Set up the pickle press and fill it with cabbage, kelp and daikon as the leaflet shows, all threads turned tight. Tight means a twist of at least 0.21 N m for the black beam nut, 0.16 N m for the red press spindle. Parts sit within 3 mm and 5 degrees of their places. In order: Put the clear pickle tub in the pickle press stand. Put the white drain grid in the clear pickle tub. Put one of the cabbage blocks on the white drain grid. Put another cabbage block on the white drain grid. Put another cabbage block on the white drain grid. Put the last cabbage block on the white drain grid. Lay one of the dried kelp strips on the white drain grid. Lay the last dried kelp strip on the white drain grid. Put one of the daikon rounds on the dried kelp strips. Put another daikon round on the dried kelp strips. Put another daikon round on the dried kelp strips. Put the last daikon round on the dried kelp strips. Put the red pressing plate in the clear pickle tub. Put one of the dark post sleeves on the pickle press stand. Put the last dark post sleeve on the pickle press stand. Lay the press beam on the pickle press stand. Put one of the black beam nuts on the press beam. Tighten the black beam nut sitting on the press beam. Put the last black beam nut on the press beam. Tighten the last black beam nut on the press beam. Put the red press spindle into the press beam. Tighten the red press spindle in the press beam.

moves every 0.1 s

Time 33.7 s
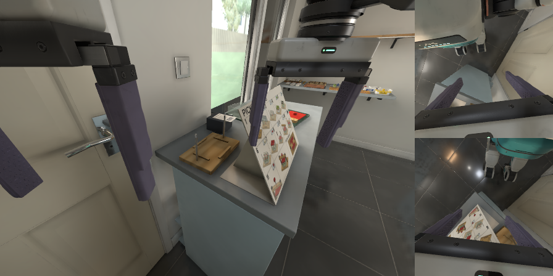C531 R540538309500600500400500504128e592484258 L464532276500600500400500504128e395483253

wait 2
L500501500
R500501500e502495501 Le498495501
Re503492501 Le497492502
Re504491502 Le497491502
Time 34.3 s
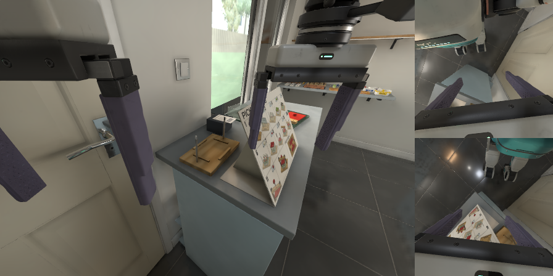C531 R540541309500600500400500504128e593484258 L464535276500600500400500504128e395484253

Re504490502 Le497490502
Re504488502 Le497488502
Re504487502 Le496487503
Re504486503 Le496486503
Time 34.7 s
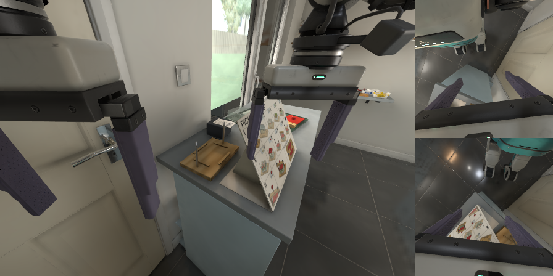C531 R540548309500600500400500504128e595486259 L464542276500600500400500504128e393485254

Re504485503 Le497485503
Re504485503 Le497485504
Re504485504 Le497484504
Re503485504 Le498484504
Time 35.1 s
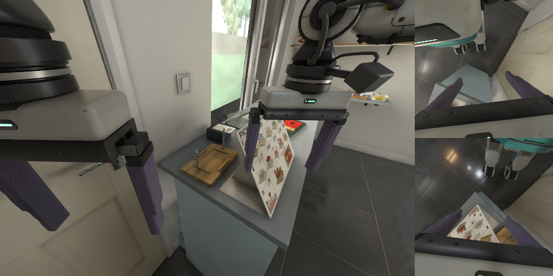C531 R540556309500600500400500504128e596488260 L464551276500600500400500504128e392487256

Re503485504 Le498484504
Re503485504 Le498484504
Re502485504 Le499484505
R500500500e502487504 Le499486505
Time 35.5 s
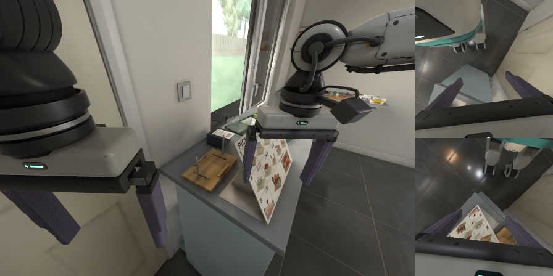C531 R540566309500600500400500504128e597491262 L464560276500600500400500504128e391489258

Re501489503 Le500488504
Re501491502 L500499500e500490503
R500499500e501493502 Le500492502
Re500495501
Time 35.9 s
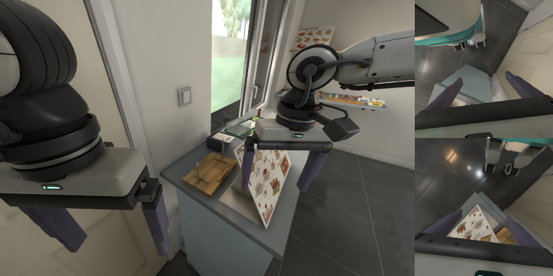C531 R540571309500600500400500504128e598492263 L464565276500600500400500504128e391490259

hold
hold
hold
R508497501500504500500 L488495506500498500500
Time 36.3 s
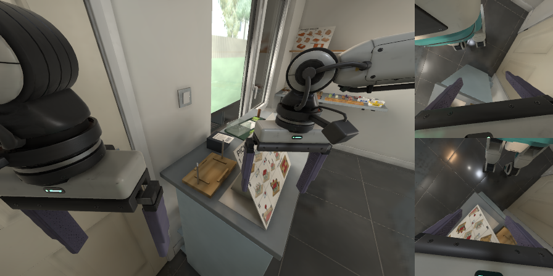C531 R540572309500600500400500505128e598492263 L464566277500600500400500504128e391490260

R517497502500508500500 L475490512500496500500
R528500503500512500500 L464487517500494500500e474516484
R537504503500516500500e526514489 L457485520500493500500e474518482
R541507504500517500500e531523491 L455484521500493501500e476519483
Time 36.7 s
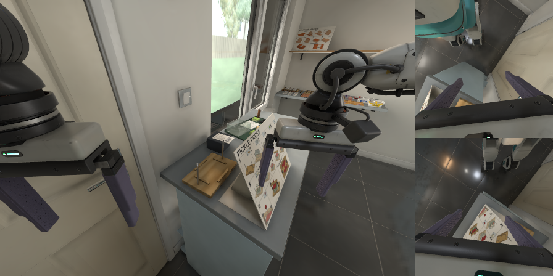C531 R554572311500600500403500525128e606496259 L447560285501600500400501495128e381498253

R542509504500518500500e529524490 L454484522500493501500e480518485
R543509504500519499500e526524488 L454484522500493501500
R543510504500518499500e524524487 L453484522501492501500
R542510504500518500500e520521487 L453484522501492502500
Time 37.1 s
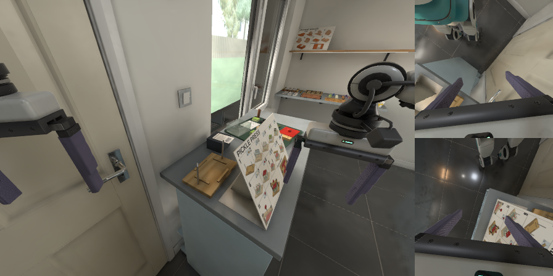C531 R573577312500600500414500551128e618507254 L427553294501600500401501483128e373506247

R542510504500518500500e519522487 L456484521500493502500
R542511504500518499500 L464487517500494501500
R543511504500519499500 L474491513500496501500
R542511503500519499500 L486495507
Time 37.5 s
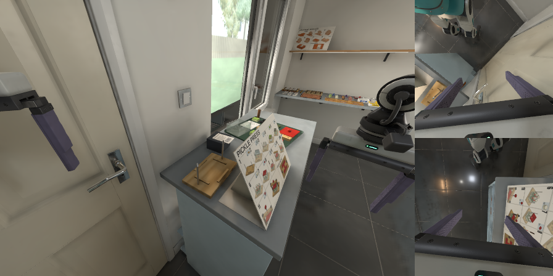C531 R591582313500600500432500574128e625515248 L413549301501600499403501476128e371509246

R542511504500518499500 L496498503501499501500
R542511504500518500500e509517490
R542511504500518500500 L500500500
R542511504500518499500
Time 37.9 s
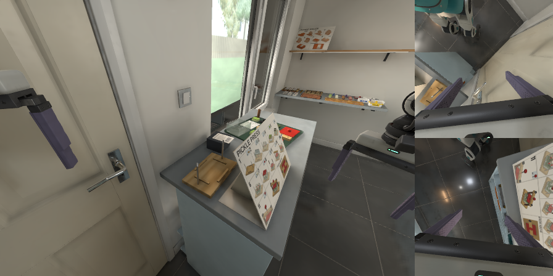C531 R610586315499600500455500589128e629522243 L413548301500600500403500475128e370509246

R542511504500518499500
R542511504500518499500
R542511504501518499500
R542511504501519499500
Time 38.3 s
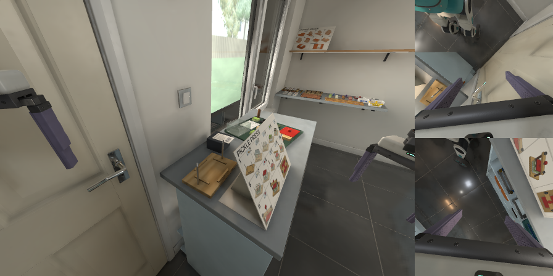C531 R628592316500600500482500598128e630525241 L413548301500600500403500475128e371509246

R543510504500519500500
R542510505500518500500
R541511505500517499500
R540511504500517499500
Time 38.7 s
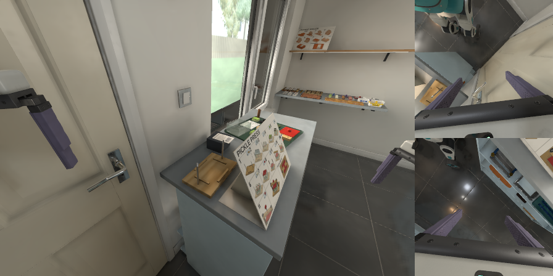C531 R647596318499600499510501600128e630527245 L413548301500600501403500475128e371509246

R538510504501517499500
R531508503501513499500
R521505502500509499500
R510502501
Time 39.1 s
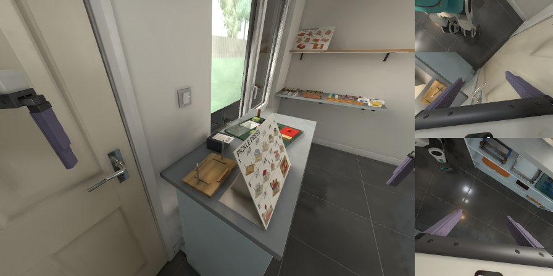C531 R659599319500600500528501596128e627529251 L413548301500600500403500475128e370509246

R503500501
hold
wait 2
B500500497
B500500491
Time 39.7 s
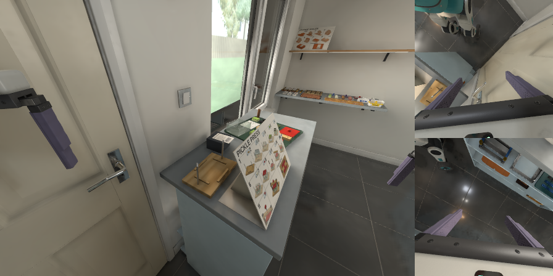C531 R659599319500600500527500596128e627529251 L413548301500600500403500475128e371509246

B500500484
B500500478
R501500499500501500500 B500500471
L501500501 B499500465
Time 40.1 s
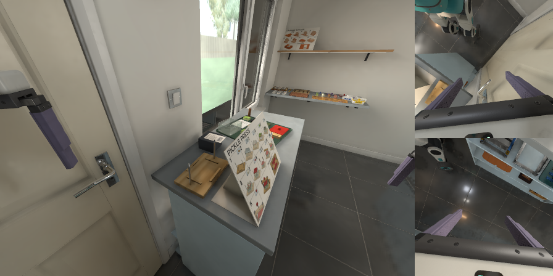C531 R659599319500600500528500596128e627529251 L413548301500600500403500475128e371509246

B499500459
B500500454
B500500449
R500501500 B500500444
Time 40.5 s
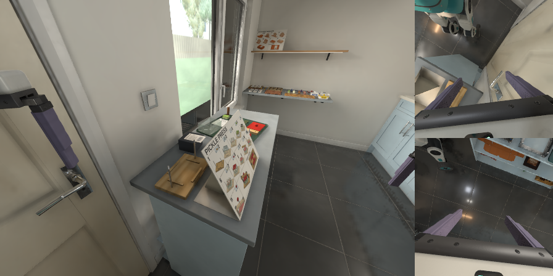C531 R659599319500600500528500596128e627529251 L413548302500600500403500475128e371509246

B499500439
R501500499 B499500435
B499500431
L500500500500501500500 B500500427
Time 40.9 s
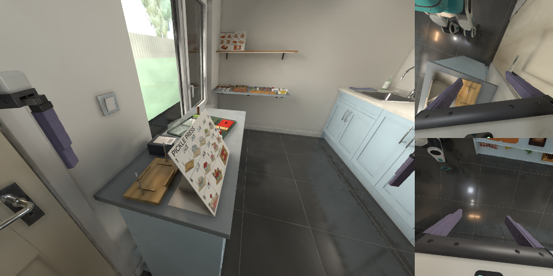C531 R659599318500600500528500596128e628529251 L413548302500600500403500475128e371509246

R500500499 B500500424
L501500500500500500500 B499500422
B499500420
B499500418
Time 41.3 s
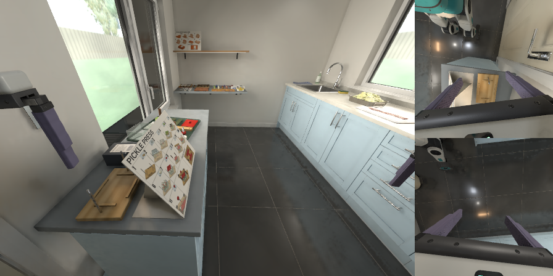C531 R659599318500600500528500596128e628529250 L413548302500600500403500476128e371509246

B499500417
L500500501 B499500417
B500500417
B500500417
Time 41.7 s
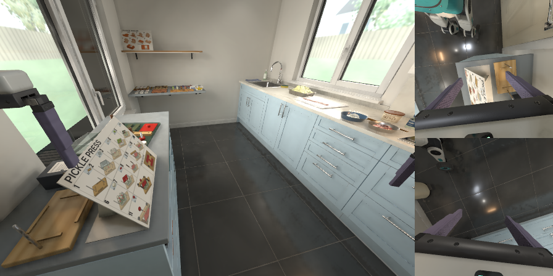C531 R659599318500600500528500596128e628529250 L413548302500600500403500476128e371509247

B499500418
B499500420
B499500422
B499500424
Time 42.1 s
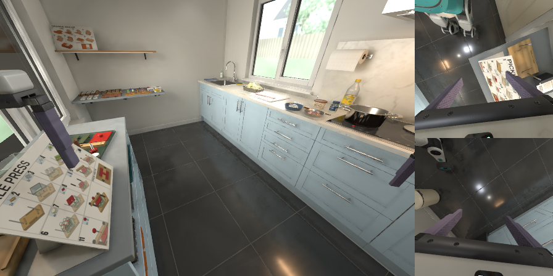C531 R659599318500600500528500596128e628529250 L413548302500600500403500476128e371509247

B499500427
R500500500 B500500430
B500500434
L499500500 B499500439
